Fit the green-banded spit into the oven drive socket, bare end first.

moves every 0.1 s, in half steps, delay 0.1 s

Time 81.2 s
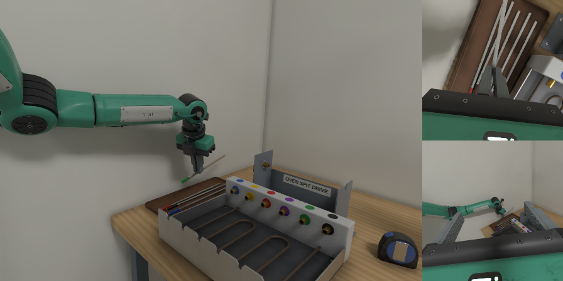C514 R537457300467508594594504532110e543529197 L494575448510595530588505453005e408519381

L579434468500470486500e552484513
L583436468500470486500e560482514
L587440466498470486500e566476516
L587442466498470486500e568472516
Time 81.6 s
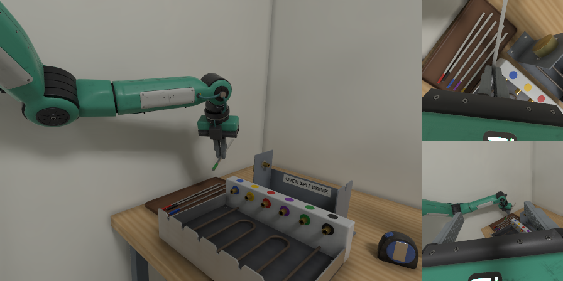C514 R537457300467508594594504532110e543529197 L512561441513594531597495476005e418515384

L587442466498470486500e570468514
L587446466498470486500e572466510
L587458462500470486500e576468504
L587472458500468486500e578470498
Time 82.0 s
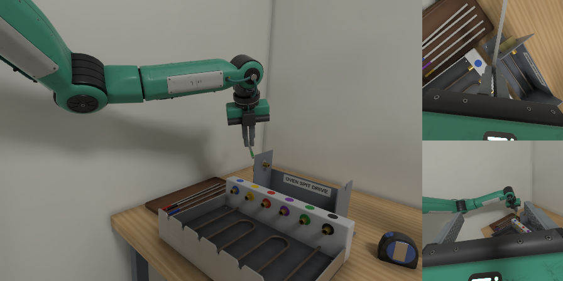C514 R537457300467508594595504532110e543529197 L534549433515593534599483502005e436507387

L587488454498468486500e580474490
L587500452498468486500e580470486
L589510450500466484500e585472478
L587514448500466484500e587472472
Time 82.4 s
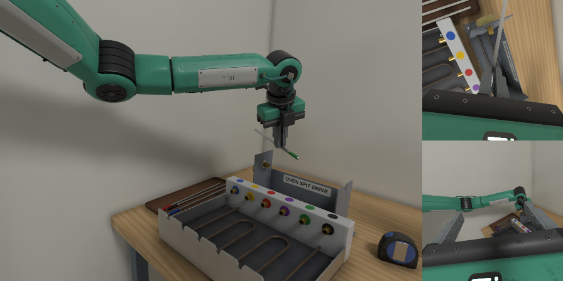C514 R537457300467508594595504532110e543529197 L551549424516592536594475524005e448502386

L583518448498468486500e587470466
L581520450498468486500e591470456
L573528454500466484500e585472450
L563534460500466484500e581474446
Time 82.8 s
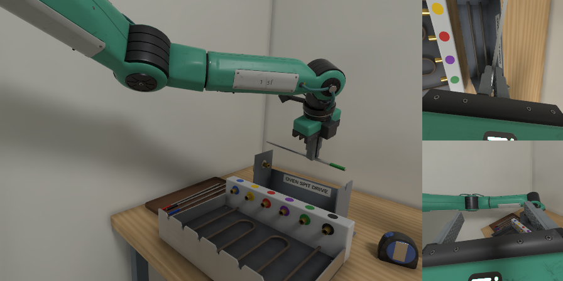C514 R537457300467508594595504532110e543529197 L570554413516591539581465547005e466496379

L547534469498472486500
L533532477498476490500
L519530480500482492500
L510520486502488494500
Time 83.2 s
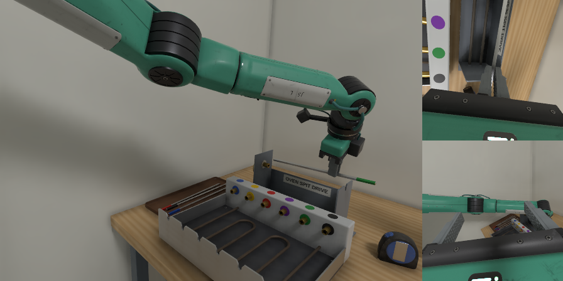C514 R537457299467508594595504532110e543529197 L581562407516590542566459563005e480493367

L502508494500494496500
hold
hold
hold
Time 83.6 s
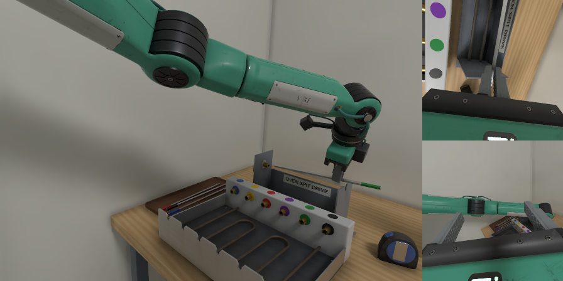C514 R537457299467508594594504532110e543529197 L582564406516589543563457565005e483494363

hold
hold
L494498498500498500500
L492498498
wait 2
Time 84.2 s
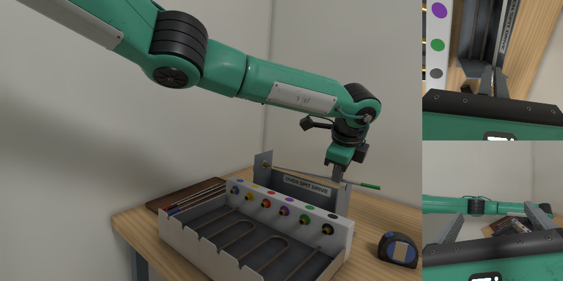C514 R537457299467508594594504532110e543529197 L581564406516589542562458566005e483494363

hold
L494498504
L494500510502502502500
L492502516
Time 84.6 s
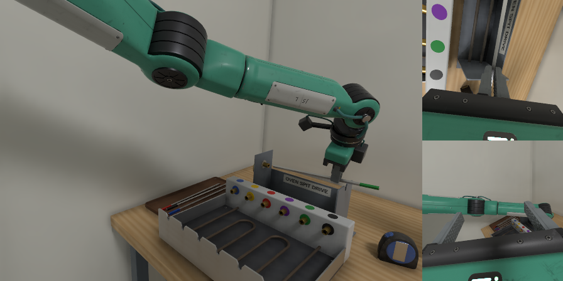C514 R537457299467508594594504532110e543529197 L581565407516589543562458566005e483494364

L490502516502502500500
L490502514
L490502510502502500500
hold
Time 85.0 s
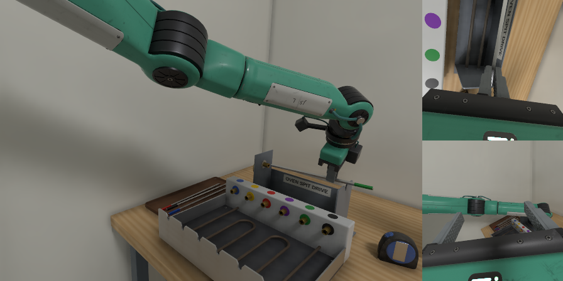C514 R537457299467508594594504532110e543529197 L580566410516589543564457564005e483494364

L494498502
hold
hold
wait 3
L494498500498498498500
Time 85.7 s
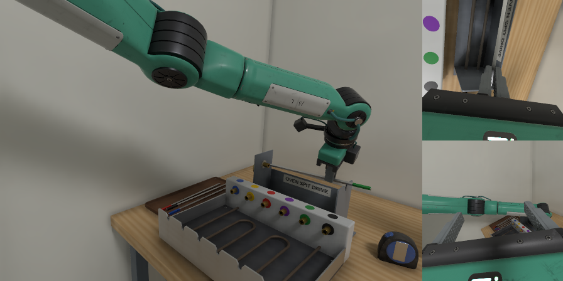C514 R537457299467508594594504532110e543529197 L580566411516589544564457564005e483494364

L492498502
L490498502500500500500
L490498502
L490500504
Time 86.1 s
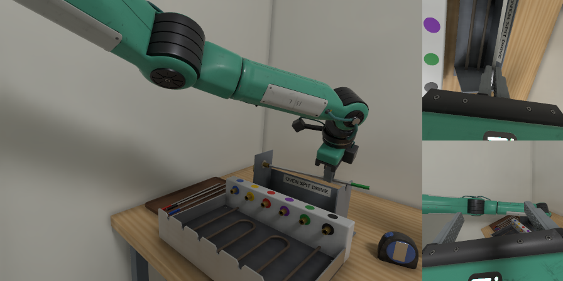C514 R537457299467508594594504532110e543529197 L579566412516589543563457565005e482494365

L492500504
L492500504502500502500
L492500502
L490500504504500502500
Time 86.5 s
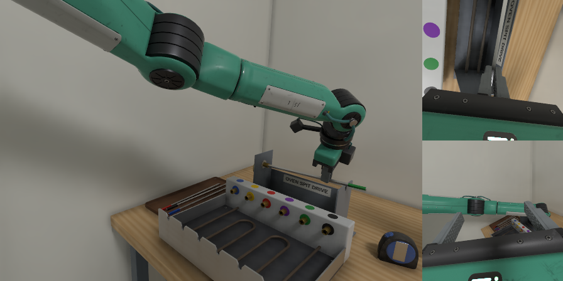C514 R537457299467508594594504532110e543529197 L578567413515589544564457564005e482494365

L490502506504500504500
L490504504504500504500
L492502502504500502500e512490490
L490500504e508490496
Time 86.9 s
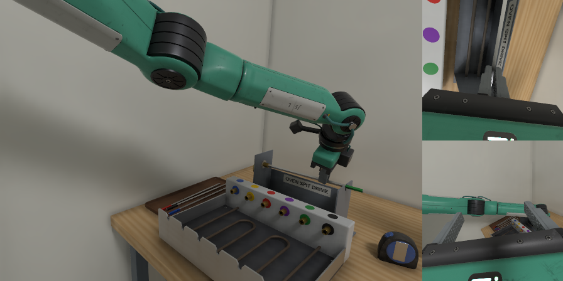C514 R537457299467508594594504532110e543529197 L577569414513588546565457563005e483494364

L490498506e506492496
L490498506e504494498
L490496506
L486496508
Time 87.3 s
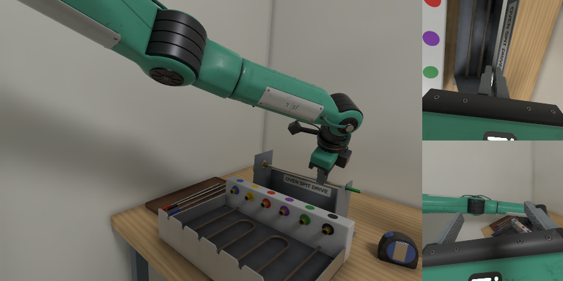C514 R537457299467508594595504532110e543529196 L576569415513588546565457563005e482493365

L484498512502500502500
L482498514
L494496500500500500500
L494498502
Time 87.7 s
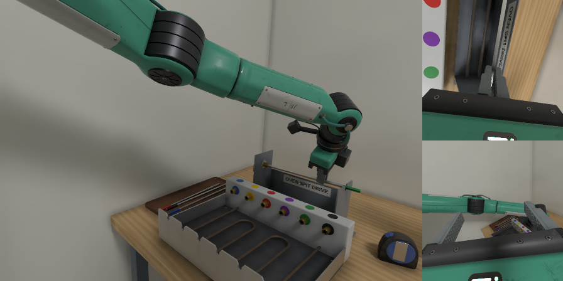C514 R538457299467507594595504532110e543529196 L576569415514588546565457563005e481493367

hold
hold
hold
L492498502
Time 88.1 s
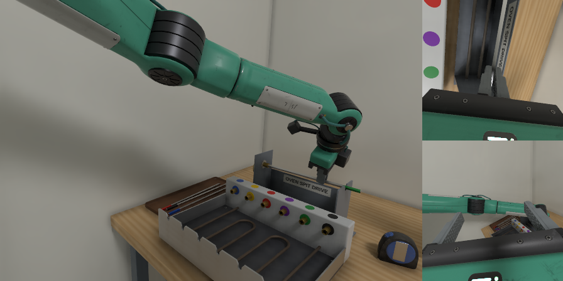C514 R537457299467507594594504533110e543529197 L576569415513588546565457563005e481493366

L494496500500500500500
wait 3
L496496498
hold
hold
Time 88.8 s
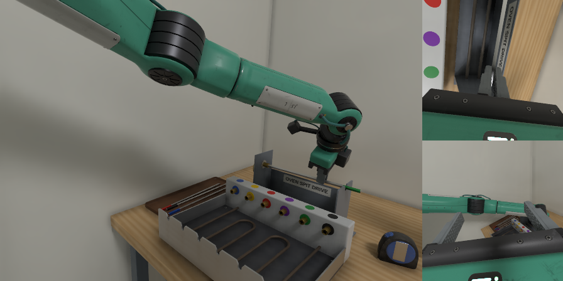C514 R537457299467508594594504532110e543529196 L576569415513588546565457563005e481493366

hold
L496496498500500500521
hold
hold
hold
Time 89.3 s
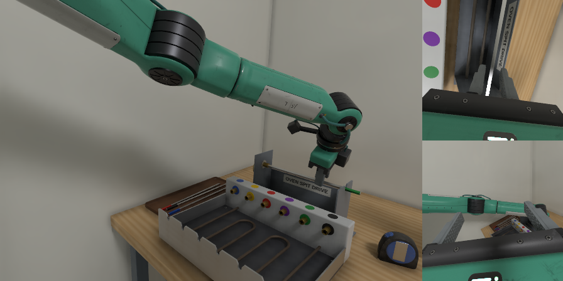C514 R537457299467508594594504532110e543529197 L576569415513588546565458563026e482493366

hold
L494490498
L492482496502500500504
L488468490
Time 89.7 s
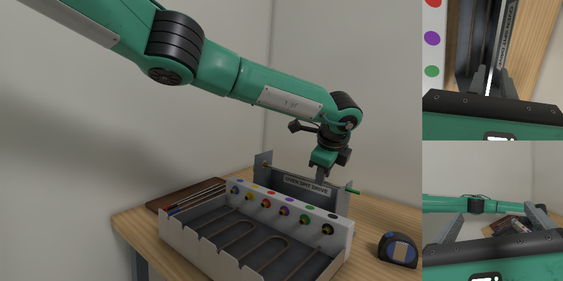C514 R537457299467508594594504532110e543529197 L576568414513588546565457563026e481493366

L486454482502498500503
L481444475
L473440473500500500504
L465438473
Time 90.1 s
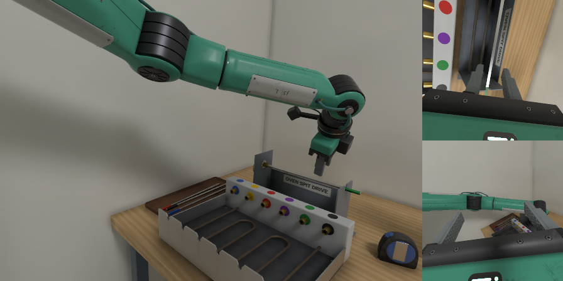C514 R537457299467508594594504533110e543529197 L573558410513587547565456562037e475492374

L461438473498500502503
L465450477
L472462483
L482478490
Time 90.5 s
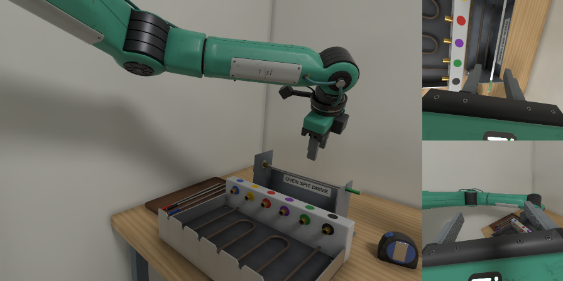C514 R537457299467508594594504533110e543529197 L565546405513587547565457563040e465489383

hold
L496498498
hold
hold
